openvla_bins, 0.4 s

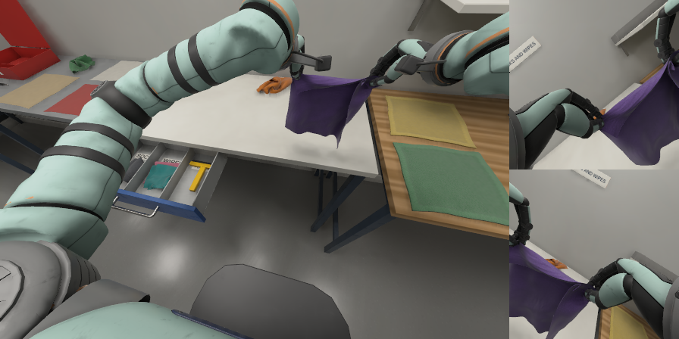R 256 -190 364, -17 16 97, 22 -96 20, 0, tips 14 37 102, 18 48 105, 3 46 103. L 98 -220 395, 30 26 92, -22 96 -20, 0, tips 15 -38 102, 19 -49 106, 3 -46 103. Base. Head 15 45. Camera 1310, -5 -57 -82

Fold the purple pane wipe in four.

126 127 128 129 127 128 0 128 128 128 128 128 128 128 128 128 129 128 128 128 128 128 0 128 128 128 128 128 128 128 128 128 128 128 128 128 128
